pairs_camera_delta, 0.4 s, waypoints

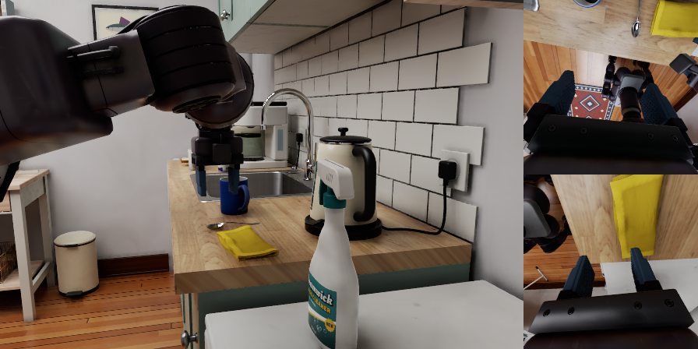R -89 27 811, 0 99 15, 94 -5 34, 54. L -166 -149 981, 0 99 17, 24 16 -96, 94. Camera 1200, 0 -99 -17

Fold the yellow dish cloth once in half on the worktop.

done
